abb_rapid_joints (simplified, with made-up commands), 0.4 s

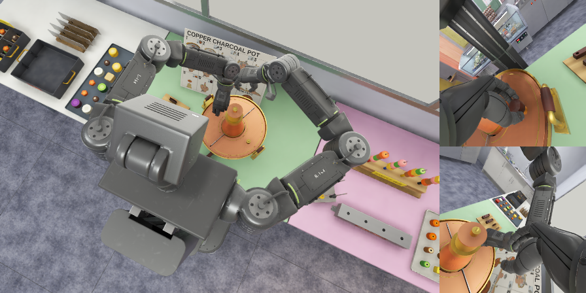R joints 78 37 -80 103 101 -61 -36, 468 -26 377, 3 3 -100, -9 100 3, 30, tips 13 18 105, 20 61 105, 6 60 105, -9 34 55, -18 33 50. L joints 81 14 -118 71 126 -77 -127, 427 63 190, 0 0 -100, 99 14 0, 22, tips 14 -21 105, 20 -56 106, 5 -55 106, -8 -33 49, -18 -35 44. Torso joints 903. Base. Camera 24 -140 1228, 24 12 -96, 43 -90 0
T_ROB_R: MoveAbsJ [77.5,37.5,-79.5,102.5,101.1,-61.3,-36.1], v10, fine, tool0;
T_ROB_R: g_MoveTo 30.1;
T_ROB_R: Set_thumb [12.9,17.9,104.6];
T_ROB_R: Set_index [20.3,60.8,105.3];
T_ROB_R: Set_middle [5.6,60.4,104.9];
T_ROB_R: Set_ring [-8.5,33.9,55.4];
T_ROB_R: Set_little [-18.1,33.1,49.9];
T_ROB_L: MoveAbsJ [80.8,14.4,-118.4,71.2,125.6,-76.9,-126.7], v10, fine, tool0;
T_ROB_L: g_MoveTo 21.6;
T_ROB_L: Set_thumb [13.7,-21.2,104.6];
T_ROB_L: Set_index [19.9,-55.9,105.9];
T_ROB_L: Set_middle [4.9,-54.9,105.6];
T_ROB_L: Set_ring [-7.9,-33.5,48.7];
T_ROB_L: Set_little [-18.2,-34.8,43.6];
Set_torso [903.4];
Set_base [0.0,0.0,0.0];

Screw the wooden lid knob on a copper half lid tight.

T_ROB_R: MoveAbsJ [77.6,37.4,-79.6,102.6,101.0,-61.3,-36.0], v10, fine, tool0;
T_ROB_R: g_MoveTo 30.3;
T_ROB_R: Set_thumb [13.1,17.1,104.6];
T_ROB_R: Set_middle [5.6,60.4,104.8];
T_ROB_R: Set_ring [-8.5,34.0,55.9];
T_ROB_R: Set_little [-18.0,33.1,50.0];
T_ROB_L: MoveAbsJ [81.2,20.8,-117.9,77.0,129.5,-65.6,-112.1], v80, fine, tool0;
T_ROB_L: g_MoveTo 28.5;
T_ROB_L: Set_thumb [13.6,-17.7,104.7];
T_ROB_L: Set_index [19.9,-59.9,105.5];
T_ROB_L: Set_middle [4.9,-59.2,105.5];
T_ROB_L: Set_ring [-8.0,-33.5,48.8];
T_ROB_L: Set_little [-18.1,-34.7,43.6];
Set_base [0.1,-0.1,0.0];
